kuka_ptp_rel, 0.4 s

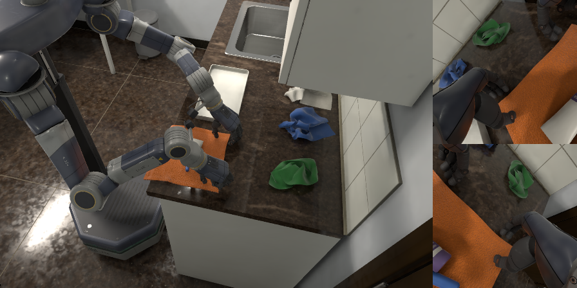R joints 30 41 -46 91 26 -84 10, 563 -160 930, -5 -2 -100, 97 24 -5, 41, tips 15 19 124, 24 75 125, 6 75 126, -10 41 66, -21 39 60. L joints 18 58 -70 85 32 -80 43, 557 21 929, -6 2 -100, -98 21 6, 41, tips 15 -19 124, 21 -75 125, 4 -75 125, -13 -76 122, -27 -78 110. Torso joints 603. Base. Camera 658 -655 1761, -11 61 -79, 97 23 3

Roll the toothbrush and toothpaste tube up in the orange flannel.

R: PTP_REL {A1 0.12, A2 -0.40, A3 -0.10, A4 -0.16, A5 -0.21, A6 0.44, A7 -0.22}
R: GRIP(41.7)
L: PTP_REL {A1 0.08, A2 -0.26, A3 -0.11, A4 -0.17, A5 -0.19, A6 0.32, A7 -0.10}
L: GRIP(41.6)
